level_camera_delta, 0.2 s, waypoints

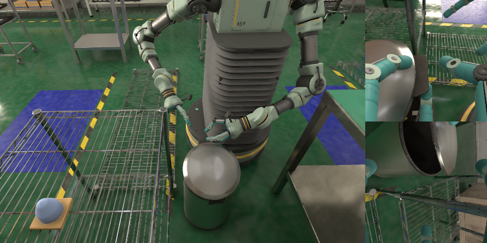R -18 693 705, 35 58 -73, -55 -51 -66, 141, tips 0 -78 147, 67 39 147, -68 40 147. L 112 700 641, -91 41 -6, -26 -47 84, 43, tips 0 29 147, 26 -15 146, -26 -15 147. Camera 1161, -1 69 73, 100 2 0

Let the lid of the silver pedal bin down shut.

R500500500500500500501t500500500i500500500m500500500 L497540515483511488499t500500500i499500501m500500500
